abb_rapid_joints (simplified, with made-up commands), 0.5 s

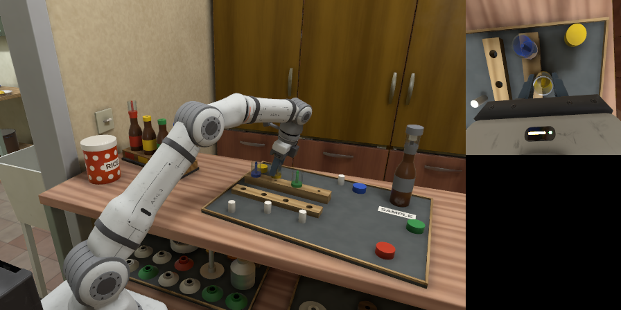R joints 27 41 60 15 86 -112, 654 -232 1189, 2 29 -96, 99 -12 -2, 35. Torso joints 590. Base. Camera -334 -500 1662, 85 37 -38, 39 -92 -1
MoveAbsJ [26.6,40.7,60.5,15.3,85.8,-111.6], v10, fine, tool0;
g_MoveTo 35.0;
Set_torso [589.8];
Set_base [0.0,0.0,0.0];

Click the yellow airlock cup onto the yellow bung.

MoveAbsJ [26.6,40.6,54.7,15.2,91.5,-110.1], v50, fine, tool0;
g_MoveTo 0.0;
Set_base [-0.1,0.0,0.0];
